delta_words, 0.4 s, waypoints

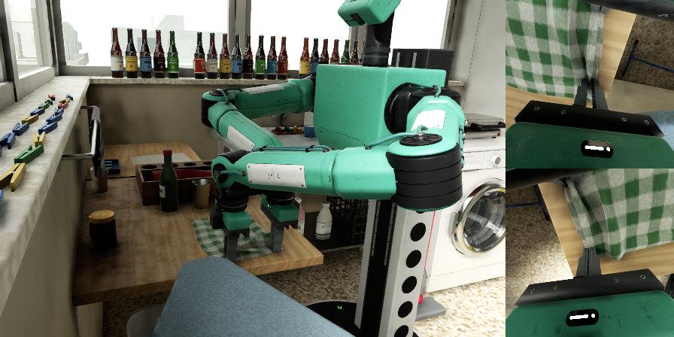R 69 435 837, -2 100 6, -34 -6 94, 0. L -37 436 791, -3 100 7, 34 8 -94, 10. Camera 450, 1 28 96, 100 -3 0

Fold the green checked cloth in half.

R down 2 away 2 tipaway 0 open 6 L down 2 away 2 tipaway 1 close 3
